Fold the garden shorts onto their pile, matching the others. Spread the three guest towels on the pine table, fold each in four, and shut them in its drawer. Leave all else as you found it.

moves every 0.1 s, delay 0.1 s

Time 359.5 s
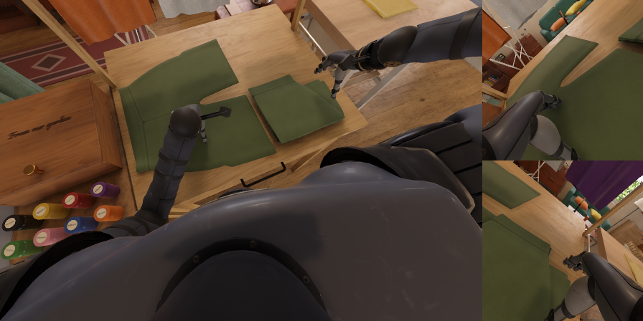C572 R577611359500600500469500595096t515488623i521606624m504606625r487607622l472604602e624512287 L465630327500600500531500405096t515512623i521394624m504394625r487393622l472396602e436623244 E482572

hold
E490491
E466469
E433439
E402412
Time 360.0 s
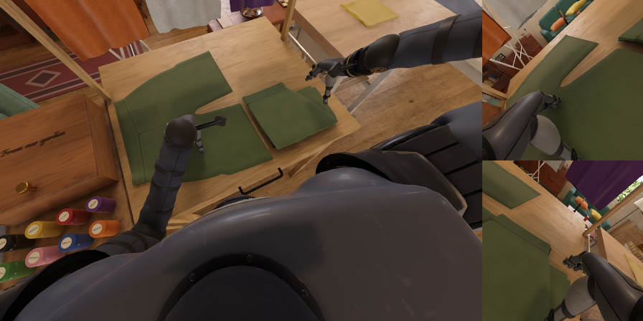C565 R562613365500600500458500591096t515488623i521606624m504606625r487607622l472604602e616513300 L454632319500600500542500409096t515512623i521394624m504394625r487393622l472396602e435625234 E475565

E382394
E379391
E393404
E423431
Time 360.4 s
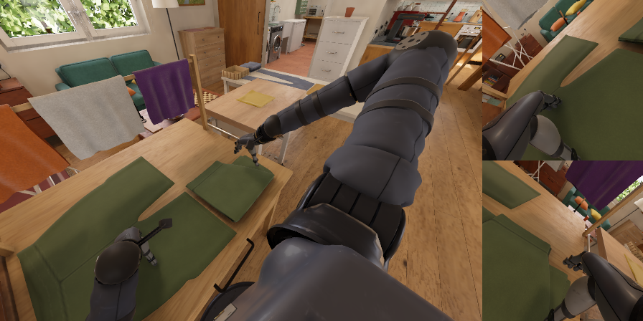C539 R491622371500600500419500559096t515488623i521606624m504606625r487607622l472604602e570522340 L418641279500600500581500441096t515512623i521394624m504394625r487393622l472396602e443634195 E446539

hold
hold
hold
hold
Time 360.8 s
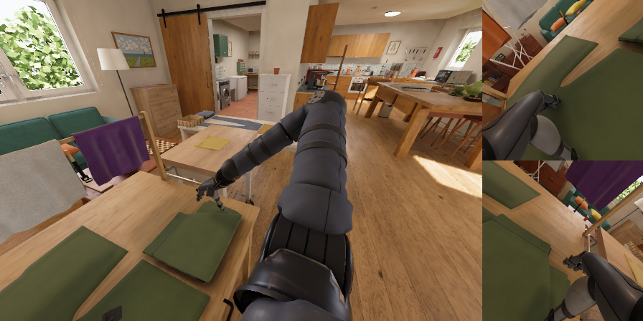C532 R470625366500600500411500546096t515488623i521606624m504606625r487607622l472604602e553526348 L412644265500600500589500453096t515512623i521394624m504394625r487393622l472396602e449637185 E437532

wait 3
E505498
E525495
E556490
E590484
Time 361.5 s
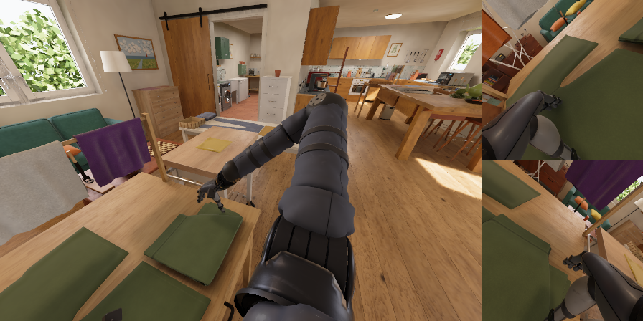C531 R477625368500600500414500551096t515488623i521606624m504606625r487607622l472604602e559526345 L414645269500600500586500449096t515512623i521394624m504394625r487393622l472396602e447637188 E440531

E618478
E636475
E642474
E635476
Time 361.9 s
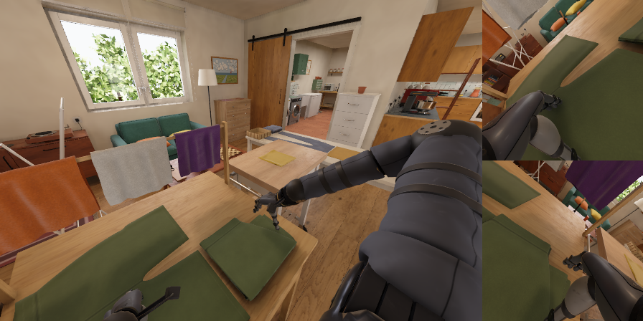C526 R550628361500600500450500587096t515488623i521606624m504606625r487607622l472604602e610528301 L446647306500600500550500413096t515512623i521394624m504394625r487393622l472396602e435640219 E469526

E616479
E585485
E550491
hold
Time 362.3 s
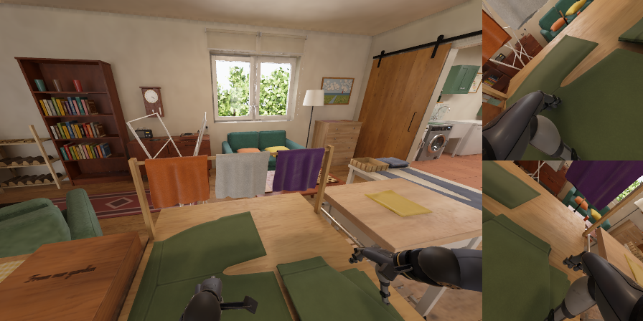C521 R607630322500600500496500600096t515488623i521606624m504606625r487607622l472604602e633530241 L490649322500600500504500400096t515512623i521394624m504394625r487393622l472396602e440642250 E497521

hold
hold
hold
hold
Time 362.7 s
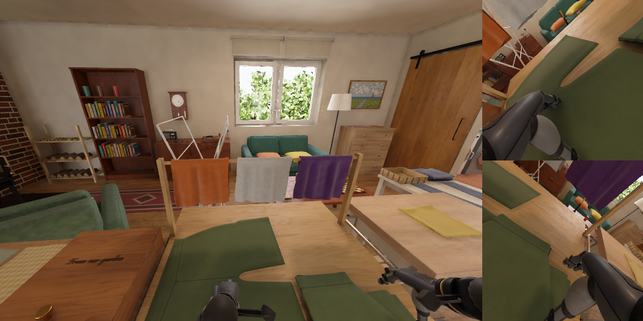C520 R612630317500600500501500600096t515488623i521606624m504606625r487607622l472604602e634531235 L495649322500600500499500400096t515512623i521394624m504394625r487393622l472396602e442642253 E500520

hold
E502500
E518503
E546508
E580515
E611520
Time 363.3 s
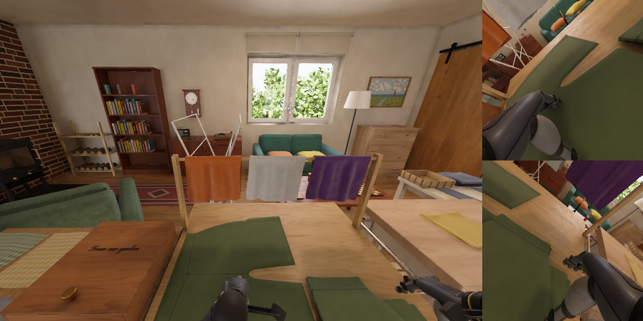C522 R625629298500600500517500599096t515488623i521606624m504606625r487607622l472604602e633530213 L511649322500600500483500401096t515512623i521394624m504394625r487393622l472396602e447641262 E509522

E632524
E642526
E638525
E622522
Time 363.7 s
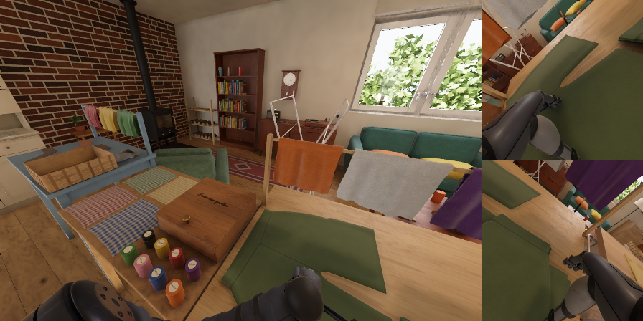C528 R645626217500600500569500572096t515488623i521606624m504606625r487607622l472604602e605527142 L564646301500600500431500428096t515512623i521394624m504394625r487393622l472396602e477639287 E543528

E595517
E560511
hold
hold
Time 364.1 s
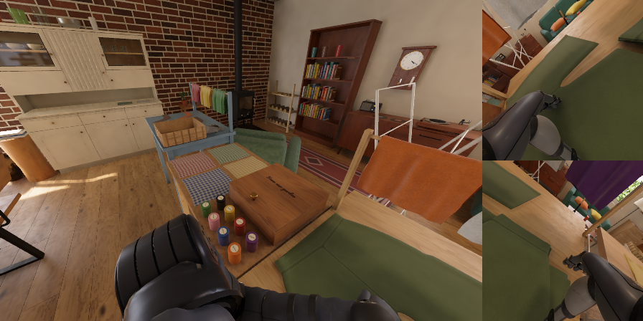C532 R635625171500600500589500546096t515488623i521606624m504606625r487607622l472604602e572526113 L585645276500600500411500454096t515512623i521394624m504394625r487393622l472396602e499637292 E562531

hold
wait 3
E501500
E514505
E540515
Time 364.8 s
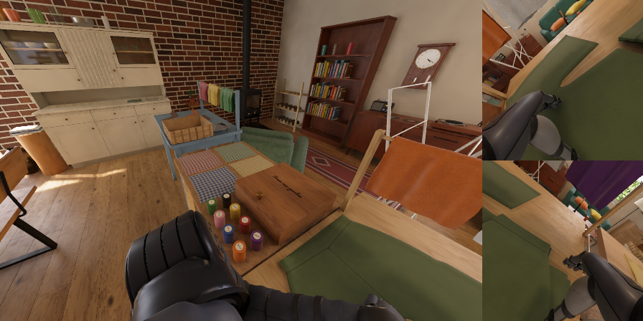C532 R633625167500600500590500543096t515488623i521606624m504606625r487607622l472604602e569526111 L586644274500600500410500457096t515512623i521394624m504394625r487393622l472396602e500637292 E564532

E567526
E582531
E574528
E548518
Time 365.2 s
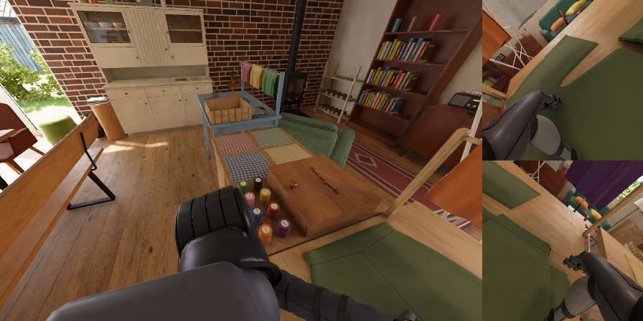C539 R609622131500600500599500514096t515488623i521606624m504606625r487607622l472604602e531523097 L597642248500600500401500486096t515512623i521394624m504394625r487393622l472396602e520634290 E581538

hold
hold
hold
hold
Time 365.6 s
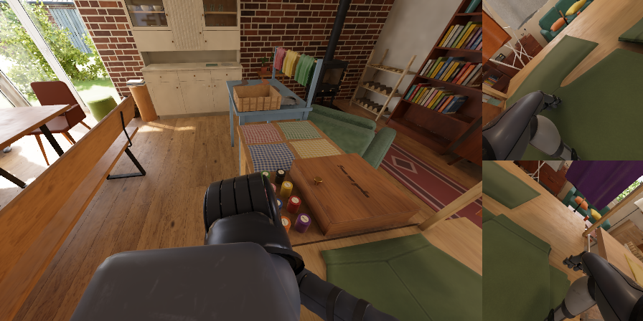C540 R601621123500600500600500506096t515488623i521606624m504606625r487607622l472604602e521522096 L598641240500600500400500494096t515512623i521394624m504394625r487393622l472396602e525633289 E586540

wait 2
E498500
E484500
E459500
E429501
E399501
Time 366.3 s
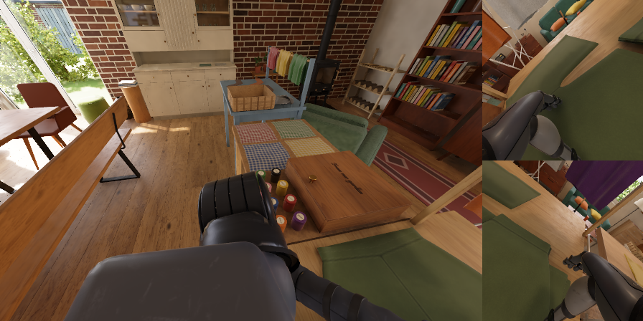C540 R611621134500600500599500516096t515488623i521606624m504606625r487607622l472604602e534522098 L596641250500600500401500484096t515512623i521394624m504394625r487393622l472396602e519633291 E580540

E373502
E354502
E344502
E343502
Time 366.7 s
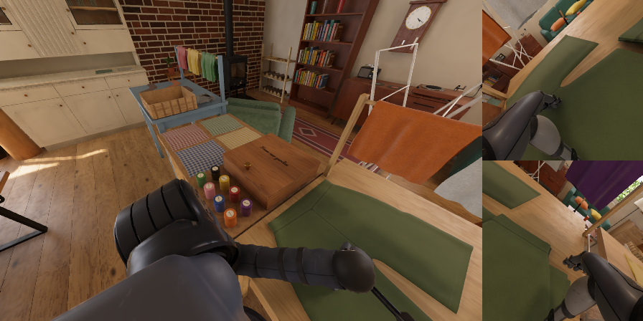C541 R644621206500600500575500566096t515488623i521606624m504606625r487607622l472604602e597522135 L570641296500600500425500434096t515512623i521394624m504394625r487393622l472396602e483633291 E548541

E352502
E368502
E393502
E423501
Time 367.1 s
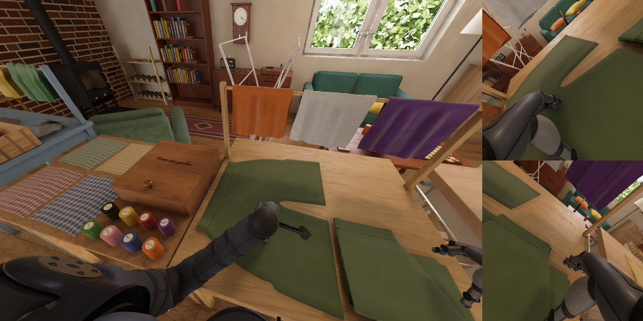C541 R633621286500600500528500596096t515488623i521606624m504606625r487607622l472604602e631522201 L522641323500600500472500404096t515512623i521394624m504394625r487393622l472396602e451633271 E516541

E456501
hold
hold
hold
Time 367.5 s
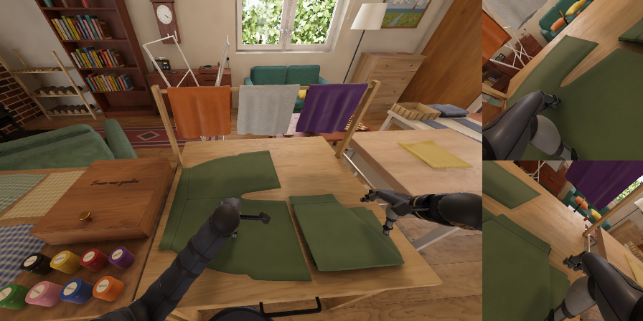C542 R612621319500600500501500600096t515488623i521606624m504606625r487607622l472604602e634522237 L496640325500600500499500400096t515512623i521394624m504394625r487393622l472396602e442633256 E500541

hold
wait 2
R500499500 L500499500
R500494500e500494500 L500494500e500494500
R500486500e500486500 L500486500e500486500
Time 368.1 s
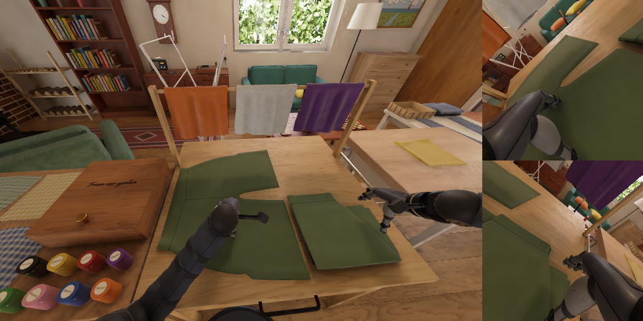C542 R612621320500600500501500600096t515488623i521606624m504606625r487607622l472604602e633521237 L495640325500600500499500400096t515512623i521394624m504394625r487393622l472396602e442633256 E500541

R500479500e500480500 L500479500e500480500
R499477499e499477500 L500477500e500479501
R499479500e500479500 L500479500e500479500
R500484500e502485500 L500485500e499482498
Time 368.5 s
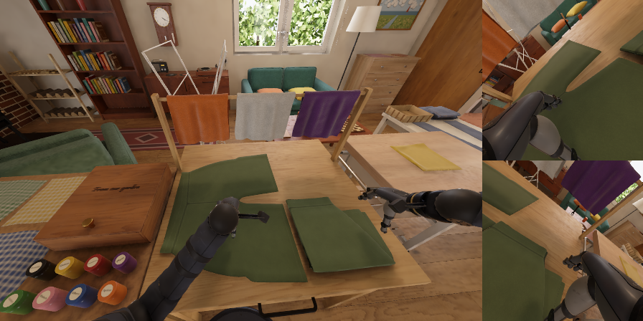C542 R612620320500600500501500600096t515488623i521606624m504606625r487607622l472604602e633521237 L495640325500600500499500400096t515512623i521394624m504394625r487393622l472396602e442633256 E500541

L500493500e499490498
hold
R500500500
L499499500
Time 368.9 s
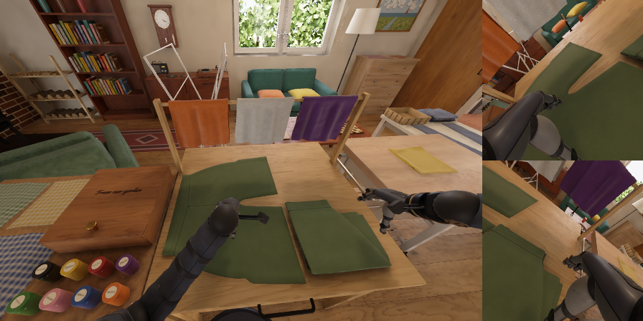C542 R612621319500600500501500600096t515488623i521606624m504606625r487607622l472604602e634522237 L495641325500600500499500400096t515512623i521394624m504394625r487393622l472396602e441633256 E500541

hold
hold
B495500501
B485500502
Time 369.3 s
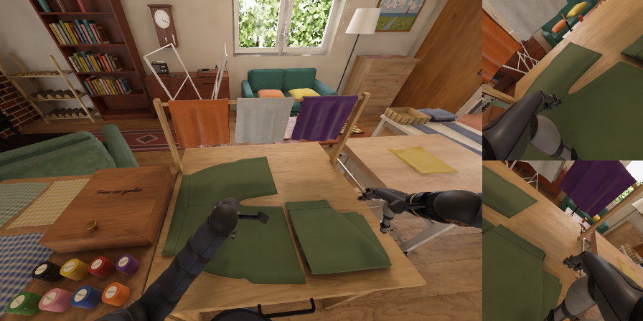C542 R612621319500600500501500600096t515488623i521606624m504606625r487607622l472604602e634522237 L495641325500600500499500400096t515512623i521394624m504394625r487393622l472396602e441633255 E500541

B473500504
B463500506
B454500508
B446499510
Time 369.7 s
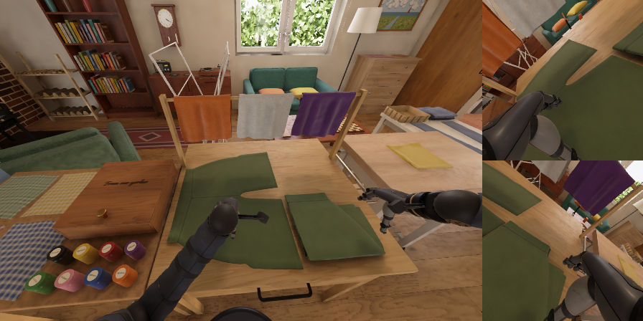C542 R612621319500600500501500600096t515488623i521606624m504606625r487607622l472604602e634522237 L495640325500600500499500400096t515512623i521394624m504394625r487393622l472396602e442633256 E500541

B440499511
B437499509
B435500508
B436499509
